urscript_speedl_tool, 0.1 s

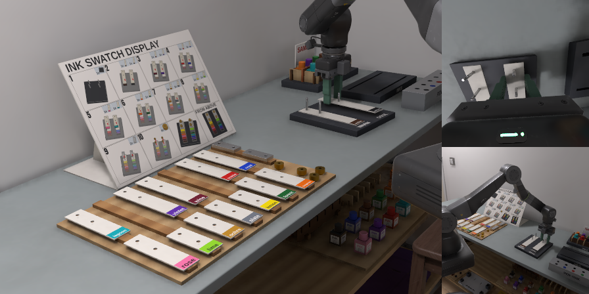R 299 527 1658, 0 100 0, 71 0 71, 39. Base. Camera 566, -2 37 93, 100 4 0

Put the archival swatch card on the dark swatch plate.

speedl(in_tool([0.001, 0.000, 0.019, 0.00, 0.00, 0.00]), a=5)
rq_move(188)
set_base([0.000, 0.000, 0.00])
